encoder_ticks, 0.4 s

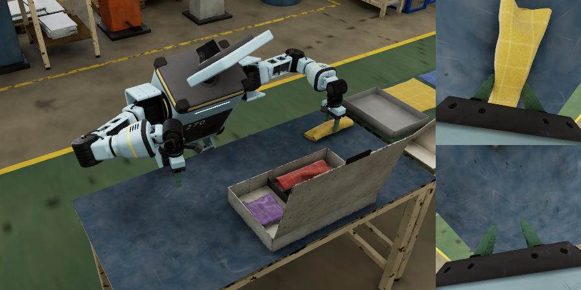R joints 130 66 -78 125 105 -104 -13, 402 -294 176, 0 0 -100, 97 -25 0, 51. L joints 138 109 -108 115 84 -90 -83, 307 571 27, 0 0 -100, -100 0 0, 54. Torso joints 340. Base. Camera 1538 -817 1272, -68 42 -61, 53 85 -1
3528,2794,1164,3476,3238,866,1898,51,3622,3292,815,3355,3003,1024,1100,54,340,0,0,2048

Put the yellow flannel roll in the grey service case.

3528,2794,1164,3476,3238,866,1898,51,3625,3286,864,3359,3025,975,1105,44,340,0,0,2048
